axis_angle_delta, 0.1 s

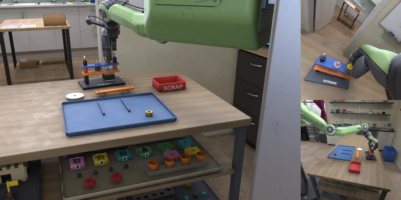R 663 -475 965, 0 0 -100, 70 -71 0, 13, tips 15 32 124, 23 62 126, 6 58 125, -10 40 60. Base. Camera -135 445 1245, 51 -78 -36, -84 -54 -1

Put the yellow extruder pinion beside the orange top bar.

position: 0.0 0.0 1.5; rotation: 0.17 0.06 -0.98 0.4; gripper: 0.0; thumb: 0.1 0.7 -0.2; index: -0.1 -0.5 -0.1; middle: 0.0 -0.2 -0.1; ring: 0.0 0.1 -0.3
base: 0.0 0.0 0.0
